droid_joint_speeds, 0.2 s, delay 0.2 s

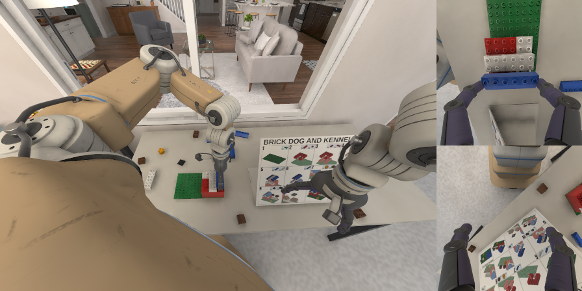R joints 115 -3 -106 95 -70 22 99, 345 -40 243, 0 0 -100, 0 100 0, 126, tips 0 -74 146, 0 74 147. L joints 94 37 -113 121 -71 -9 35, 312 252 115, 0 0 -100, 73 68 0, 88, tips 0 54 146, 0 -51 147. Torso joints 495. Base. Head 42 48. Camera 81 54 643, 49 45 -75, 67 -74 0

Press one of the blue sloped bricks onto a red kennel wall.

[0.00, 0.00, 0.00, 0.00, 0.00, 0.00, 0.00, 0.00, 0.000, 0.000, 0.000, 0.000, 0.000, 0.000, -0.13, -0.02, -0.04, -0.09, 0.08, -0.12, -0.07, 0.41, 0.000, 0.000, 0.000, 0.000, 0.000, 0.000, 0.000, 0.000, 0.000, 0.00, 0.00, 0.00]
